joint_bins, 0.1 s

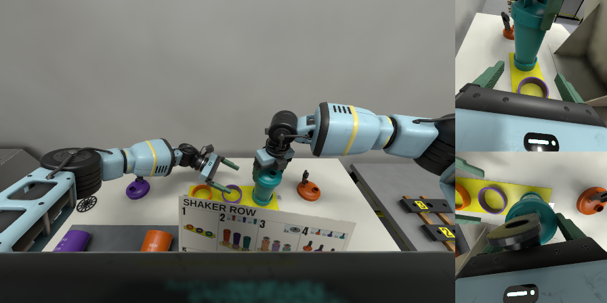R joints 100 35 -101 105 -92 80 50, 431 -148 167, 0 0 -100, 33 -95 0, 95. L joints 83 22 -108 68 -13 52 -110, 452 -19 109, -27 -89 -37, -95 30 -2, 104. Torso joints 512. Base. Camera 99 0 616, 71 0 -71, 0 -100 0

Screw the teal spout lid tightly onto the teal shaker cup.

128 128 128 128 128 128 128 181 113 118 140 119 134 126 119 241 128 128 128 128
